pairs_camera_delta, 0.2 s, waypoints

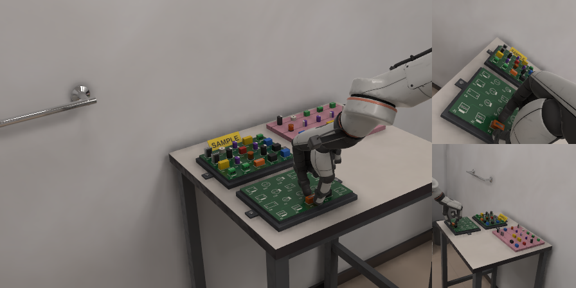R 211 105 1132, 6 88 47, -45 -40 80, 5, tips 21 48 176, 22 86 178, 10 62 97, -15 59 86, -31 57 78. Base. Camera 654, -8 -89 -44

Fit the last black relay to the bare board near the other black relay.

position x=+0 y=+0 z=+1 grip=-1 thumb thumb_x=+0 thumb_y=+0 thumb_z=+0 index index_x=+0 index_y=+0 index_z=+0 middle middle_x=-1 middle_y=+0 middle_z=+7 ring ring_x=+0 ring_y=-2 ring_z=+6 little little_x=+2 little_y=-2 little_z=+6 | base forward=+0 left=+0 turn_left=+0.0
